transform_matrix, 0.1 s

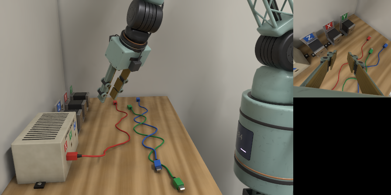R 650 -73 130, 36 -42 -83, -76 -65 -1, 45. Base. Camera 598 881 413, -9 -95 -30, -100 9 0
matrix: 0.537 -0.762 0.363 0.650 -0.639 -0.648 -0.415 -0.073 0.552 -0.009 -0.834 0.130; gripper: 0.045
base: 0.000 0.000 0.000

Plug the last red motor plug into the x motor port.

matrix: 0.477 -0.818 0.322 0.647 -0.676 -0.575 -0.461 -0.100 0.562 0.002 -0.827 0.128
base: 0.000 0.000 -0.001
